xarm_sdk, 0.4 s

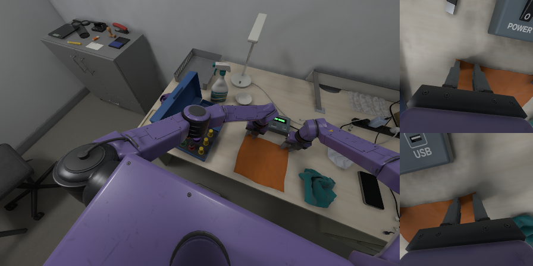R 553 -288 17, -1 0 -100, 3 -100 0, 30. L 547 -89 17, 0 0 -100, 3 -100 0, 31. Base. Head 25 62. Camera 109 27 697, 43 20 -88, 42 -91 0
right.set_servo_cartesian([553.2, -287.7, 16.5, 180.0, 0.3, 1.9])
right.set_gripper_position(271)
left.set_servo_cartesian([547.2, -89.2, 17.1, 180.0, 0.1, 1.8])
left.set_gripper_position(281)
base.move(0.0, 0.0, 0.0)
head.move(24.9, 62.0)

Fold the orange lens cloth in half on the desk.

right.set_servo_cartesian([553.4, -287.9, 11.2, 180.0, 0.3, 1.9])
left.set_servo_cartesian([547.2, -89.4, 11.9, 180.0, 0.1, 1.8])
